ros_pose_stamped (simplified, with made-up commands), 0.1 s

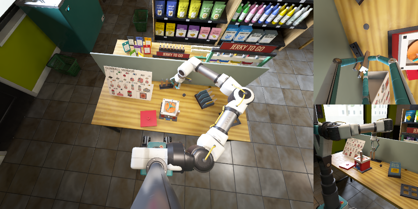R 613 -153 201, 18 7 -98, -67 74 -7, 15, tips 0 -13 199, 13 7 199, -13 7 199. Base. Camera 61 -5 1124, 36 2 -93, 3 -100 0
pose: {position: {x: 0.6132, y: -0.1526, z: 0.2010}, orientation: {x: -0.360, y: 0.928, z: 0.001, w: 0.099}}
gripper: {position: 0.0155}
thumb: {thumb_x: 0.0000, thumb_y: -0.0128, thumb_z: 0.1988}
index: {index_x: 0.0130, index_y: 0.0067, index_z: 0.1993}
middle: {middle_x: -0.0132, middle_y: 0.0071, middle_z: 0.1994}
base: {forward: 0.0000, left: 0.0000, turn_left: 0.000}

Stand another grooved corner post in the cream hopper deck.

pose: {position: {x: 0.5473, y: -0.1663, z: 0.2368}, orientation: {x: -0.504, y: 0.858, z: 0.023, w: 0.095}}
gripper: {position: 0.0007}
thumb: {thumb_x: 0.0000, thumb_y: -0.0063, thumb_z: 0.1969}
index: {index_x: 0.0010, index_y: 0.0027, index_z: 0.1953}
middle: {middle_x: -0.0018, middle_y: 0.0016, middle_z: 0.1957}
base: {forward: -0.0001, left: 0.0001, turn_left: 0.000}
